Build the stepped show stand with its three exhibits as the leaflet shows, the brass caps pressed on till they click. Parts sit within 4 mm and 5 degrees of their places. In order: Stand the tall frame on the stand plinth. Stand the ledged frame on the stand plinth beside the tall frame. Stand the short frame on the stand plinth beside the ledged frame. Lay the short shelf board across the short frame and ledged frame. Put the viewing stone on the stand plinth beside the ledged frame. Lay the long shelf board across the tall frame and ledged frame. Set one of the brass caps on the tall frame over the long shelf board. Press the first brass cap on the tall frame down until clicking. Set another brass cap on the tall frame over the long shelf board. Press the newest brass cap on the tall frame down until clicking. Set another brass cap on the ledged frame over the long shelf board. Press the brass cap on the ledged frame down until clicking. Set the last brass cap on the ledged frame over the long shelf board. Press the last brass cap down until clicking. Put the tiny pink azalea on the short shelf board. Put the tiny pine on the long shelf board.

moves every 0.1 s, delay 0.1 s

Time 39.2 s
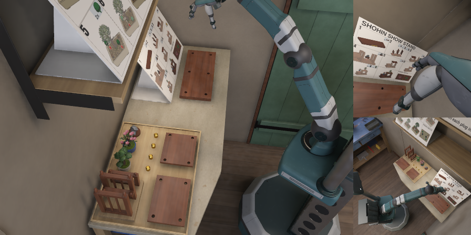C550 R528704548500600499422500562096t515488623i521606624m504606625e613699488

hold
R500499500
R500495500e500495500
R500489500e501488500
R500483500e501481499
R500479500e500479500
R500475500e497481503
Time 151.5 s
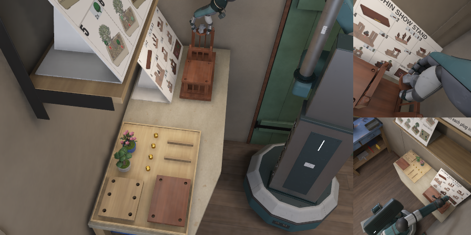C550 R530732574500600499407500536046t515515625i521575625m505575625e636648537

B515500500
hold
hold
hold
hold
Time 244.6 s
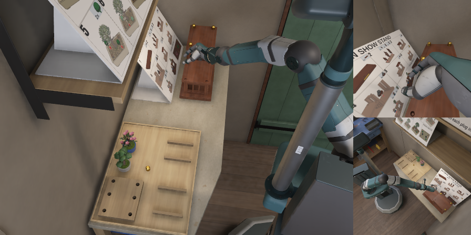C550 R510741529426566508511500599018t515524624i516570625m506544574e594659438

R484517451500493500500
R484517450500493500500
R483517449499493500500
R483516449499492500500
R483516450500492500500
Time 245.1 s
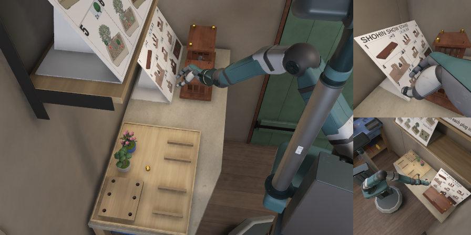C550 R503750503425566499498500600018t515524624i516570625m506544574e590656431

R483517450500492500500
R483518449499492500500
R484517450499492501500
R484516450500492501500
R484517450500491500500
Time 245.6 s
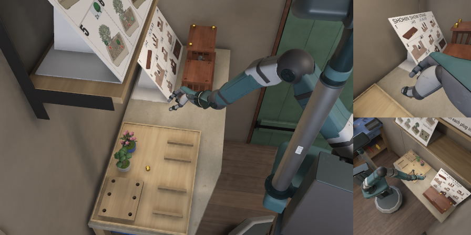C550 R494759474426566487483500598018t515524624i516570625m506544574e583656422

R483517449500491500500
R483517449499491500500
R484517449499491500500
R484517450500491501500
R484517450500491501500
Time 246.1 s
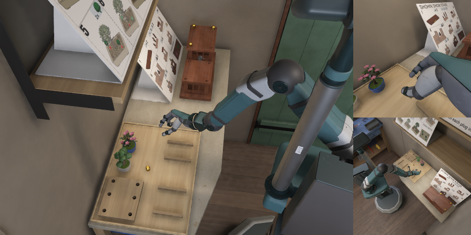C550 R487767451429566476469500595018t515524624i516570625m506544574e576659416

R484516450499491500500
R485515452499491500500
R487513458500492500500
R490511467500494501500
R493507477499496501500
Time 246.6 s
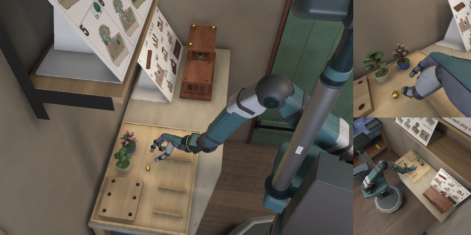C550 R480776425433566465453500588018t515524624i516570625m506544574e567666407

R497504487
R499501495500499500500
hold
hold
R496506499
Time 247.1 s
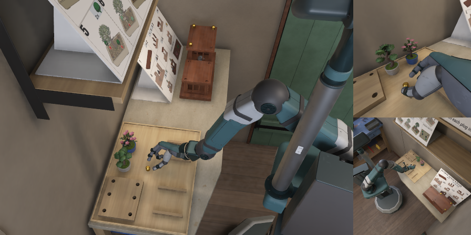C550 R479778420434565463451500587018t515524624i516570625m506544574e566667406

R492513499500499500500
R491517498
R492516498
R496510499
hold
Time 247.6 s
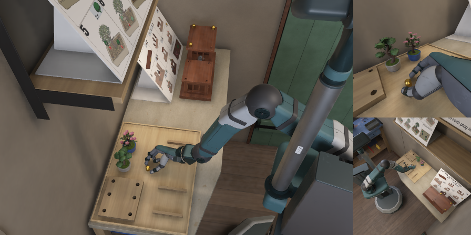C550 R475784419434565462450501587018t515524624i516570625m506544574e562673406

hold
hold
Rt500506500i500496500
hold
Rt500506500
Rt500505500i500496500
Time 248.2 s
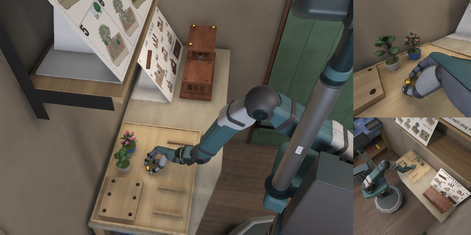C550 R475784419434565462450501587012t515528624i516567625m506544574e562673406

Rt500504500
Rt500504500i500496500
Rt500504500i500496500
Rt500501500i500499500
Rt500505498i500495498m500500499
Rt501510497i501490497m500500497
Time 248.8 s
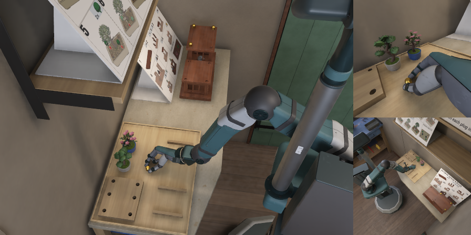C550 R475784419434565462450500587005t515533625i516563626m506544574e562673406

Rt501513495i502488496
Rt501512496m500500497
Rt501513496i502488496m500500497
Rm500500497
Rm500500497
hold
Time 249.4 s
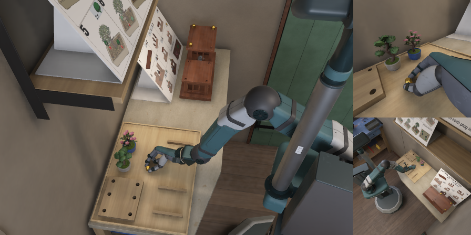C550 R475784419434565462450501587003t515534624i516562625m506544569e562673406

Rm500500497
R500494501
R501483502m500500497
R507477511500502500500
R515478527500505500500
R522481540500508500500m500501498
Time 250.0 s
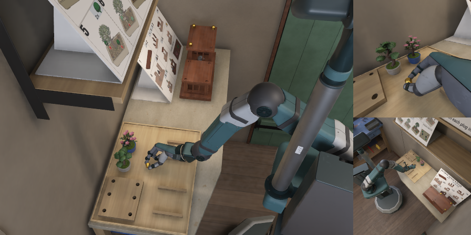C550 R476779421434565463451500587003t515534624i516562625m507544564e565669406

R525482546500509500500
R526483547500510500500
R526483548500510500500
R525483549500510500500
R526483549500510500500
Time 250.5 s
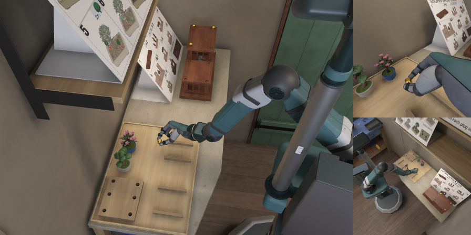C550 R487769444428565474466500594004t515534624i516562625m507545562e575660414

R527483549500510500500
R526483549500510500500
R526484549500510499500
R526483550500510500500
R527483550500510500500
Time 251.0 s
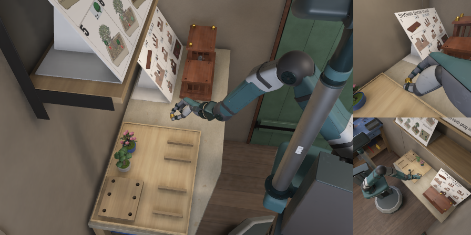C550 R500761470425565487483501599004t515534624i516562625m507545562e585654422

R527483550501510500500
R527484549501509500500
R527483549500509500500
R527483549500509500500
R527483550500509500500
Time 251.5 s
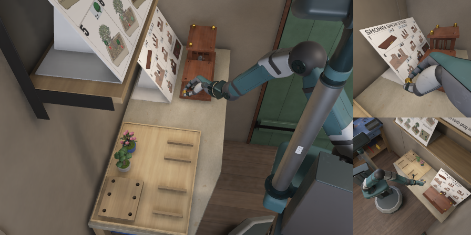C550 R514751498424565501502501600004t515534624i516562625m507545562e595651429

R527483550500509500500
R527483549500509500500
R527483549500508500500
R527483549500508500500
R527483549500508500500
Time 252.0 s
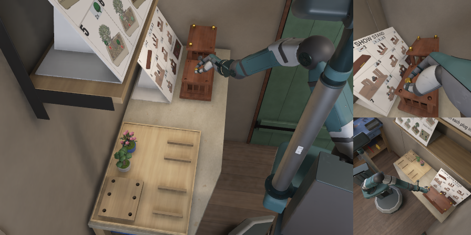C550 R525743521425565512516501599004t515534624i516562625m507545562e601652434

R527483549501508500500
R527484547501507500500
R526485545500507500500
R521490537500505500500
R515500525500504500500
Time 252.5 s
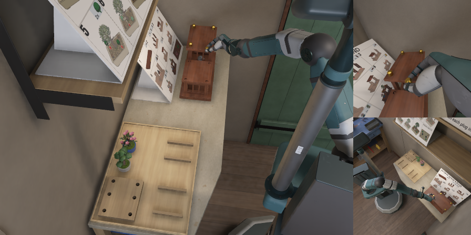C550 R539734548427565522530501595004t515534624i516562625m507545562e606656443

R509505514
hold
R502500502501500500500
hold
R501500500
